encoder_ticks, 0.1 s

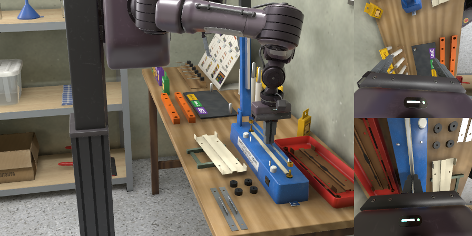R joints 87 34 -113 102 -67 -8 67, 430 -136 106, 0 -1 -100, -100 0 0, 5. L joints 134 79 -131 127 -74 4 -150, 412 304 280, 19 -11 -98, -94 27 -22, 110. Torso joints 789. Base. Camera -105 -1372 726, 18 91 -38, 98 -20 -1
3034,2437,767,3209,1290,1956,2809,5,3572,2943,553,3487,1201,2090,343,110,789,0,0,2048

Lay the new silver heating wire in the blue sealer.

3029,2431,761,3199,1301,1952,2804,5,3571,2943,552,3487,1202,2089,343,110,790,0,0,2048
